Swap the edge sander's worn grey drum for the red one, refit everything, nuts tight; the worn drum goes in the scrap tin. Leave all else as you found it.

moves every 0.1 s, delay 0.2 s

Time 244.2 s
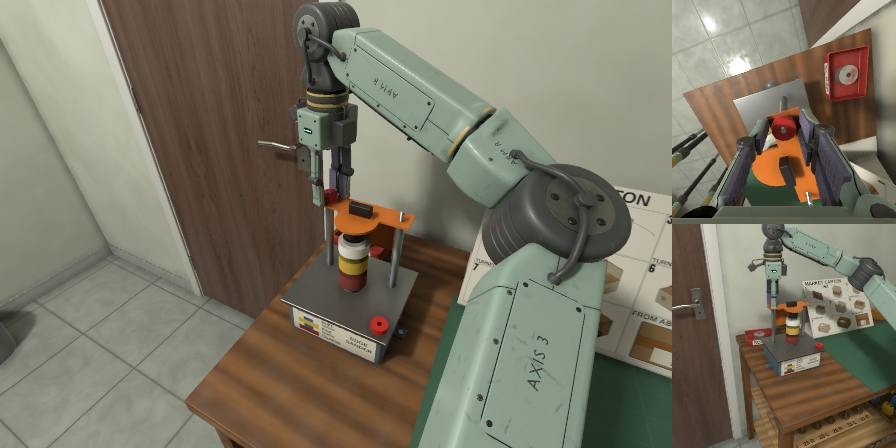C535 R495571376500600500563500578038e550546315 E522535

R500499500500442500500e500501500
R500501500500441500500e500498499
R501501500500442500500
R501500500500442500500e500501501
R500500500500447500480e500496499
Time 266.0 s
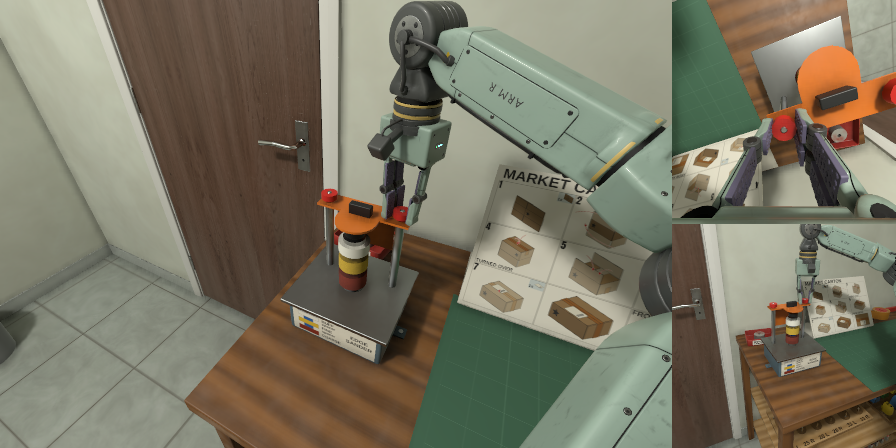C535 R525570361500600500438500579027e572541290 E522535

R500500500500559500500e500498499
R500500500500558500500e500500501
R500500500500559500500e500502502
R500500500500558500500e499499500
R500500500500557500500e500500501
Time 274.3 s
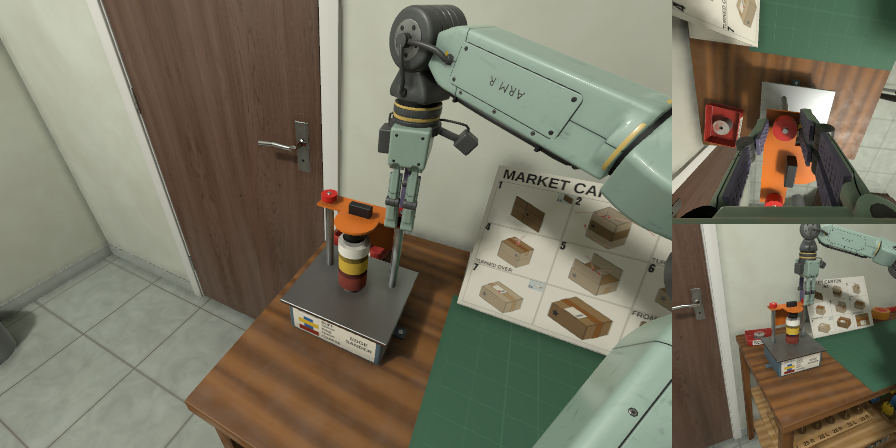C535 R525571361500600499466499406040e570535287 E522535

R499489496500498500540
R497487489500494500540
R494487480500490500500e504499492
R490491467500485500500e509502486
R486494456499481500500e512503481
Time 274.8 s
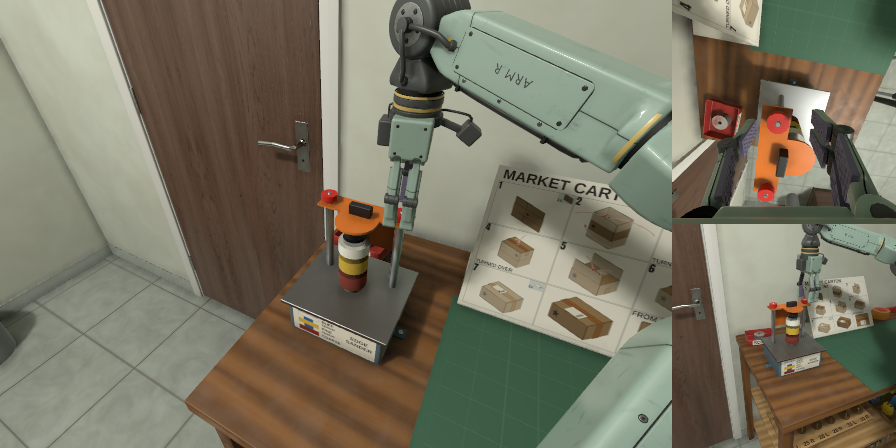C535 R524567358500600500472500404072e570533285 E522535

R484495448499478500500e514504478
R483495446499477500500e514506480
R485496449499478500500e512507484
R486496454499480500500e509507488
R489497463499484500500e506506492
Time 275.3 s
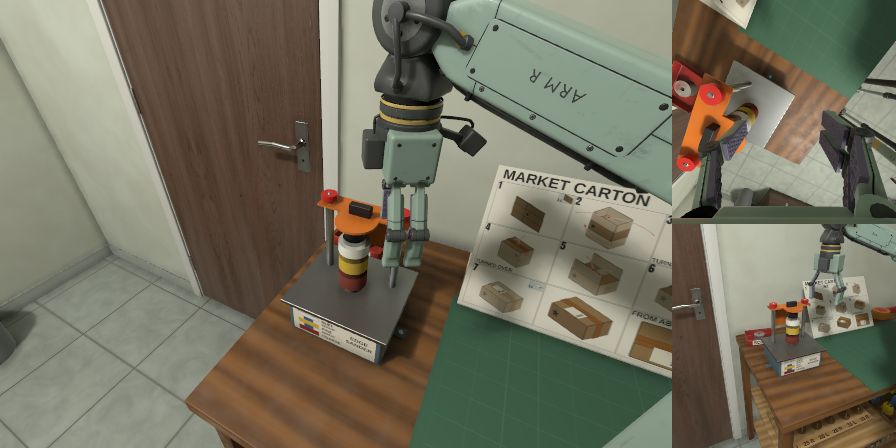C535 R517563333500600501508501400090e577535276 E522535

R492498474499489500500
R495502486499494501500
R498505495
R499504499499499500500
hold
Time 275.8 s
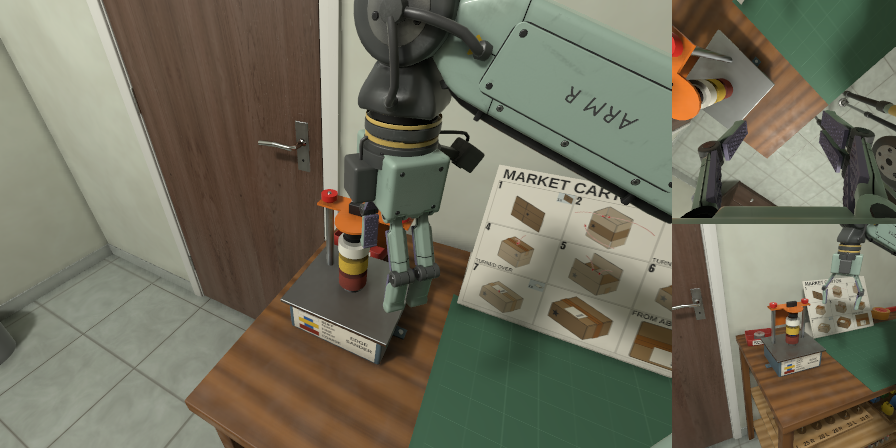C535 R512563318500600501530501405090e580538271 E522535

hold
hold
hold
hold
hold
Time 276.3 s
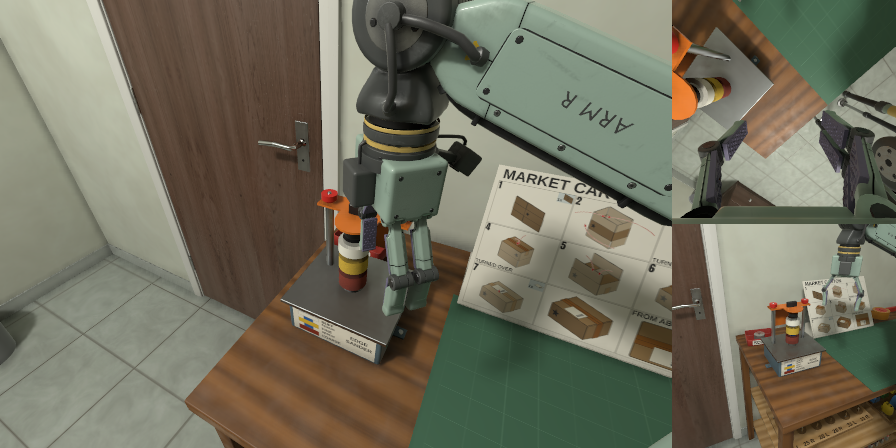C535 R512563318500600500530500405090e580538271 E522535

hold
hold
hold
hold
hold
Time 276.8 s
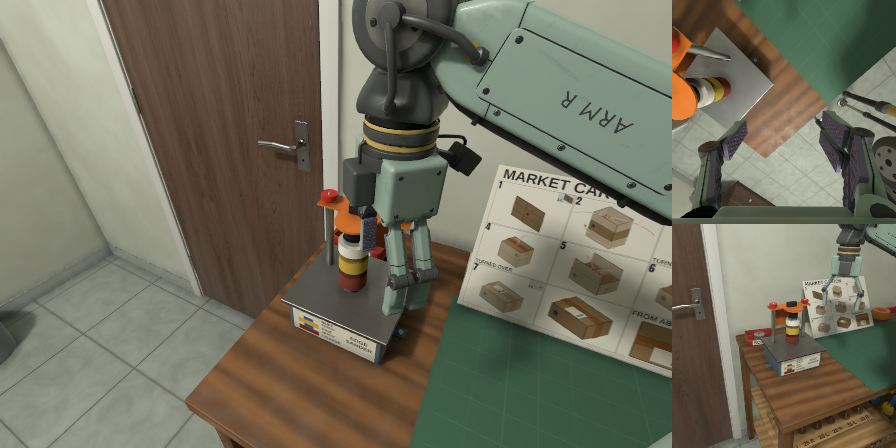C535 R512563318500600500530500405090e580538271 E522535

done
